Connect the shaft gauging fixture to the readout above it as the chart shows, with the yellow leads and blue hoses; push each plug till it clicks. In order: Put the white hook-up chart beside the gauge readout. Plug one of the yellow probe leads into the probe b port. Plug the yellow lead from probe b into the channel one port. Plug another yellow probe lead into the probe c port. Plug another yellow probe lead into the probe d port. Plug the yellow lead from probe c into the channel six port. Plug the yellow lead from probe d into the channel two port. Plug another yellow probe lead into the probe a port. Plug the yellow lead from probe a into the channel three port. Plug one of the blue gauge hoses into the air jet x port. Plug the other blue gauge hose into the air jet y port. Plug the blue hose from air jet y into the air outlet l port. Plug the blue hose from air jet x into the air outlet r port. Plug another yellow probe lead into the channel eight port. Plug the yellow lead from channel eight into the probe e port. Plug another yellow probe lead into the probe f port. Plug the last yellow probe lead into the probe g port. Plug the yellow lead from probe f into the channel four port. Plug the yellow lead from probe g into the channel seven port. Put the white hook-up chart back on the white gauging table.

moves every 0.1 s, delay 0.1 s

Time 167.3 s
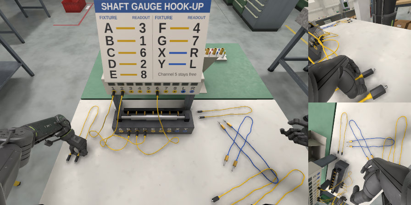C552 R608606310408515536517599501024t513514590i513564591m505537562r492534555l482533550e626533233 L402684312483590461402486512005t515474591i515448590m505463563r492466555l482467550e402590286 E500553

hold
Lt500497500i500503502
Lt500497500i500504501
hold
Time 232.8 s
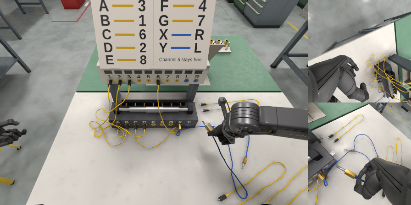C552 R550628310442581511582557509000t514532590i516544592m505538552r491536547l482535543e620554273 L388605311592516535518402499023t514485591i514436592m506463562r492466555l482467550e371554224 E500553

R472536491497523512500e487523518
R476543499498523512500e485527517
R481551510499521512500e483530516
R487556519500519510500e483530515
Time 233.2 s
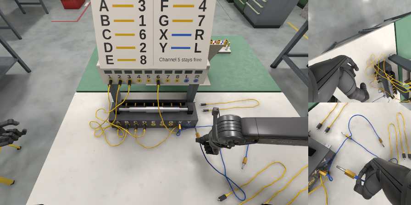C552 R541640309437574524573567488000t514532590i516544592m505538552r491536547l482535543e615563278 L388605311592516535518402499023t514485591i514436592m506463562r492466555l482467550e371554224 E500553

R493552523500513507500
R498543522
R500528516500503502500
hold
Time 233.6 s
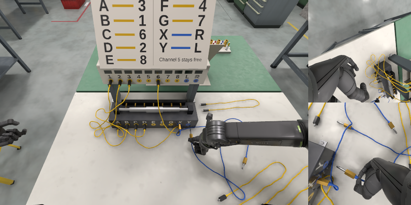C552 R539655316435570531567571480000t514532590i516544592m505538552r491536547l482535543e610570282 L388605311592516535518402500023t514485591i514436592m506463562r492466555l482467550e371554223 E500553

hold
Rt502511494i503489493
Rt501507497i501492496r500501500
Rt501506497i501494496
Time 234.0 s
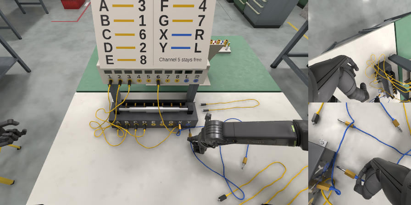C552 R539656317435569531567572479000t514532590i516545592m505538552r492536547l482535543e609571283 L388605311592516535518402499023t514485591i514436592m506463562r492466555l482467550e371554224 E500553

hold
Ri500493496
hold
hold
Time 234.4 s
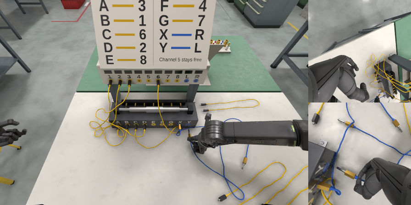C552 R539656317435569531567572479000t515532590i517545592m505538552r492536547l482535543e609571283 L388605311592516535518402499023t514485591i514436592m506463562r492466555l482467550e371554224 E500553

R500496502
R499492504
R499489507
R499488507
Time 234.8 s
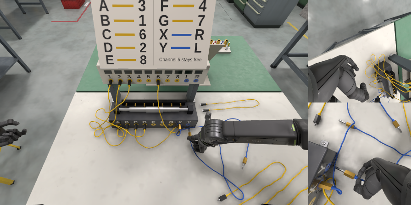C552 R539655318435570531567571479000t515532590i517544592m505538552r492536547l482535543e609570283 L388605311592516535518402499023t514485591i514436592m506463562r492466555l482467550e371554224 E500553

R499491506
hold
R500498500
hold
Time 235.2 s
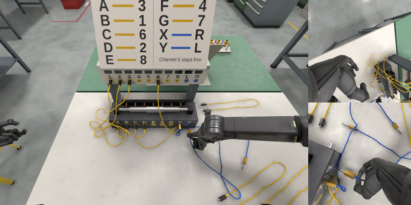C552 R539652320435569531567572479000t515532590i517544592m505538552r492536547l482535543e609569284 L388605311592516535518402499023t514485591i514436592m506463562r492466555l482467550e371554224 E500553

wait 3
R501502501
R501505503
R500505506
R500503508
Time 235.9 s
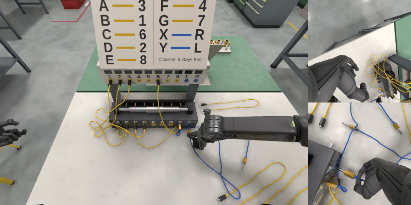C552 R539654321435570531567572480000t515532590i517544592m505538552r492536547l482535543e608569284 L388605311592516535518402499023t514485591i514436592m506463562r492466555l482467550e371554224 E500553

hold
R501499504
hold
hold
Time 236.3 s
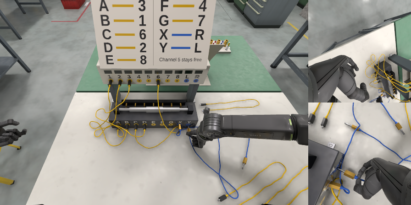C552 R539654323435569531567572479000t515532590i517544592m505538552r492536547l482535543e608569285 L388605311592516535518402499023t514485591i514436592m506463562r492466555l482467550e371554224 E500553

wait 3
R501501499
R501502499
R502505499
R503507499
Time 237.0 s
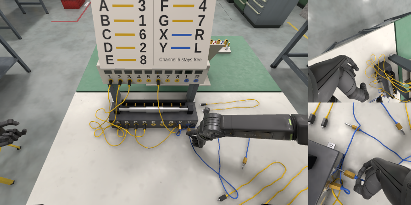C552 R539654323435569531567572480000t515532590i517544592m505538552r492536547l482535543e608570285 L388605311592516535518402499023t514485591i514436592m506463562r492466555l482467550e371554224 E500553

R504508499
R504508500
R503505505
R502503511
